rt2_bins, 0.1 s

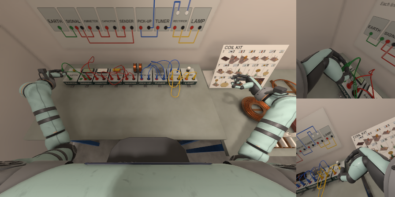R 429 -410 196, 40 85 -34, 91 -42 0, 11, tips 15 23 91, 14 56 91, 5 36 62. L 526 478 165, 81 -43 -41, -43 -90 9, 0, tips 14 -30 89, 16 -47 91, 5 -37 53. Base. Head 0 55. Camera 105 0 578, 50 0 -86, 0 -100 0

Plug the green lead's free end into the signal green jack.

0 128 128 128 128 128 128 220 128 128 128 128 128 128 128 128 128 128 127 121 125 115 123 255 128 128 128 128 128 128 128 128 128 128 128 128 128 128
